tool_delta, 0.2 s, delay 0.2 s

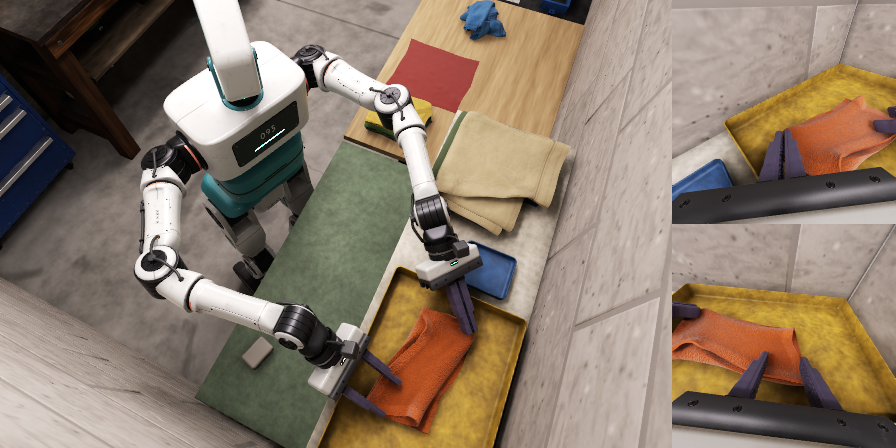R 92 908 60, 65 65 -39, -51 1 -86, 57. L 273 900 194, 34 56 -76, -88 -10 -47, 4. Base. Camera 1298, -1 90 44, 100 1 0

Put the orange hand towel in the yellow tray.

R497503502499499500500 L500488501501500500518 B500500500
